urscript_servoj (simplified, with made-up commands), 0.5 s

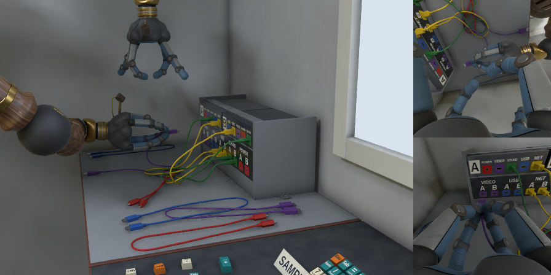R joints -17 46 -81 71 -39 -85 -123, 713 318 900, 99 2 -11, -7 -65 -75, 1, tips 0 -9 179, 12 0 178, 1 11 180, -12 0 179. L joints -49 99 92 105 -99 -85 -23, 674 265 1081, 0 0 -100, -85 -53 1, 27, tips 0 23 162, 144 0 159, 0 -23 163, -144 0 160. Torso joints 346. Base. Camera 460 -1056 1209, 27 93 -23, 96 -29 -3
right: servoj([-0.3011, 0.8025, -1.4168, 1.2311, -0.6759, -1.4861, -2.1477])
right: rq_move(254)
right: set_thumb([0.000, -0.009, 0.179])
right: set_index([0.012, 0.000, 0.178])
right: set_middle([0.001, 0.011, 0.180])
right: set_ring([-0.012, 0.000, 0.179])
left: servoj([-0.8610, 1.7348, 1.6113, 1.8283, -1.7267, -1.4810, -0.4018])
left: rq_move(220)
left: set_thumb([0.000, 0.023, 0.162])
left: set_index([0.144, 0.000, 0.159])
left: set_middle([0.000, -0.023, 0.163])
left: set_ring([-0.144, 0.000, 0.160])
set_torso([0.346])
set_base([0.000, 0.000, 0.0000])

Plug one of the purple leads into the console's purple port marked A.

right: servoj([-0.3509, 0.8325, -1.3935, 1.0293, -0.6635, -1.3515, -2.0465])
right: rq_move(255)
right: set_thumb([0.000, 0.002, 0.172])
right: set_index([-0.001, 0.000, 0.170])
right: set_middle([0.000, -0.007, 0.169])
right: set_ring([0.002, 0.000, 0.170])
left: servoj([-0.8577, 1.7320, 1.6115, 1.8289, -1.7227, -1.4822, -0.3586])
left: set_index([0.147, 0.000, 0.157])
left: set_ring([-0.146, 0.000, 0.157])
set_base([0.000, 0.000, 0.0004])
